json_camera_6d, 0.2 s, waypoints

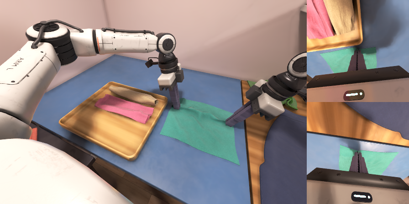R 294 77 484, -28 62 73, -42 61 -67, 2. L 102 16 552, 26 80 55, 42 -60 68, 2. Base. Head 32 42. Camera 398, 0 -74 -67
{"right": {"position": [0.294, 0.077, 0.484], "rotation": [0.862, 0.498, -0.094, -0.423, 0.606, -0.674], "gripper": 0.002}, "left": {"position": [0.102, 0.016, 0.552], "rotation": [-0.868, -0.055, 0.493, 0.422, -0.604, 0.676], "gripper": 0.002}, "base": [0.000, 0.000, 0.000], "head": [0.558, 0.733]}

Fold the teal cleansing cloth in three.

{"right": {"position": [0.294, 0.074, 0.479], "rotation": [0.862, 0.498, -0.094, -0.423, 0.604, -0.675], "gripper": 0.003}, "left": {"position": [0.101, 0.013, 0.547], "rotation": [-0.868, -0.053, 0.494, 0.422, -0.605, 0.675], "gripper": 0.003}, "base": [0.000, 0.000, 0.000], "head": [0.561, 0.733]}
